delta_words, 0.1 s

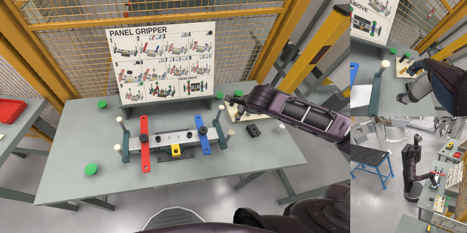R 245 505 368, -8 100 -3, 45 6 89, 55, tips 13 5 104, 20 73 105, 5 73 105, -8 34 55, -18 33 50. Base. Head -8 55. Camera 692, 0 82 57, 100 0 0

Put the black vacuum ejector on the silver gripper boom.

R right 29 down 10 away 4 cw 10 tipleft 1 open 1t499500500i501500500m500500500r500500500l500500500 B500500500 E501500
